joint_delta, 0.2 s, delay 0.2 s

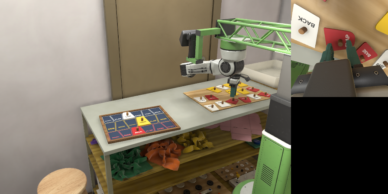R joints -15 73 93 136 -76 -100 -153, 497 -209 61, 0 1 -100, 55 -83 0, 33. Torso joints 365. Base. Camera -736 1030 762, 84 -38 -39, -42 -91 -3

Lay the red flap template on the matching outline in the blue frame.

R511496504498507501501500 B500500500
